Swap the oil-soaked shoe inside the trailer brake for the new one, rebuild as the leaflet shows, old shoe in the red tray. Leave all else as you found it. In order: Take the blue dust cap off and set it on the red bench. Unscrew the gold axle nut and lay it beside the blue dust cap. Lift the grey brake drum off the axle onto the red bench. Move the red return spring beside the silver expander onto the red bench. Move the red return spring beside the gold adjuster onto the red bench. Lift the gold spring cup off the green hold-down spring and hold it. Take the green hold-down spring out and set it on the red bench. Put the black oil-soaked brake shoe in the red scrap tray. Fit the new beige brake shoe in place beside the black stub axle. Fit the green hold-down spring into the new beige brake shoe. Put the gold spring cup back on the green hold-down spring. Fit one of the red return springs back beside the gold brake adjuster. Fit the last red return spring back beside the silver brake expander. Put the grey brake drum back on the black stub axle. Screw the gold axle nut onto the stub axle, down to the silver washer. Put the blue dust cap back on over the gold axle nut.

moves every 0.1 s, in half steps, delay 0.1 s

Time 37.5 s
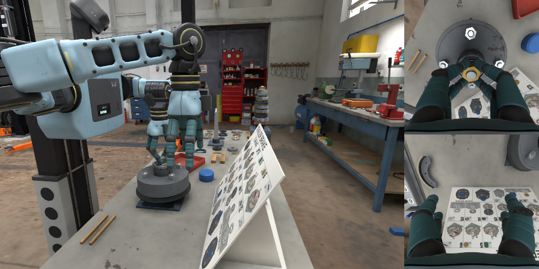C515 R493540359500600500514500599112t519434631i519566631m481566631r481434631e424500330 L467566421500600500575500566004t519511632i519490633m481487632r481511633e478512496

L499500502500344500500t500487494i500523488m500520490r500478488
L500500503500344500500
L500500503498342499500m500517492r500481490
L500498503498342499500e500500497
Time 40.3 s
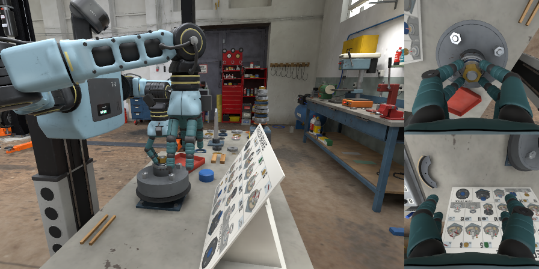C515 R493540359500600500514500599112t519434631i519566631m481566631r481434631e424500330 L467566421500600500400500498025t518521630i519479631m481479631r481521631e478513496

L497498503500656500500e500494497
L499498504500656500500
L500498503500656500500
L499500502500658500500
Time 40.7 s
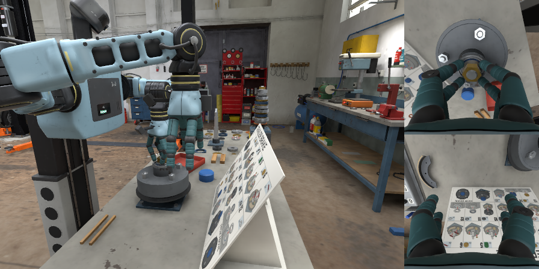C515 R493540359500600500514500599112t519434631i519566631m481566631r481434631e424500330 L467566421500600500431500573025t518521630i519479631m481479631r481521631e478512496

L499500502500658500500
L497500503500658500500e500496497
L497498503500656500500
L497498503500656500500
